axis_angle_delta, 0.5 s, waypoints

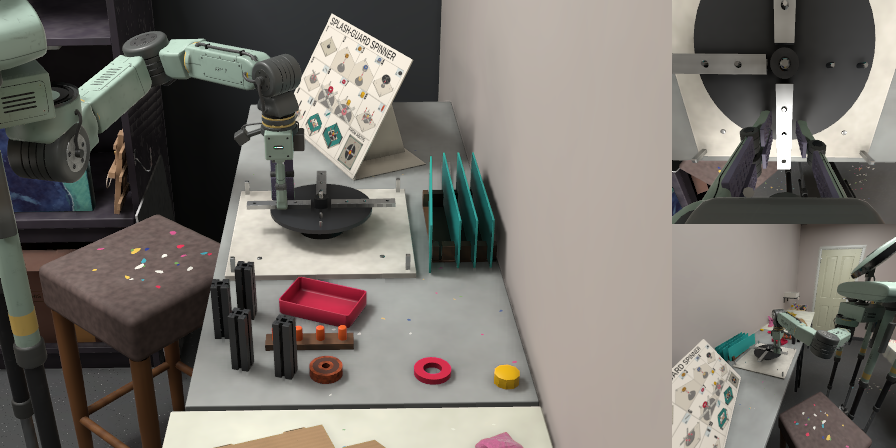R 629 -115 75, 0 0 -100, -49 -87 0, 31. Base. Camera -108 -1630 908, 43 77 -47, 87 -50 -2

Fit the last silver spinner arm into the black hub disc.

position: 0.0 0.0 4.0; rotation: 0.53 0.85 -0.08 0.1; gripper: 3.6
base: 0.0 0.0 0.0
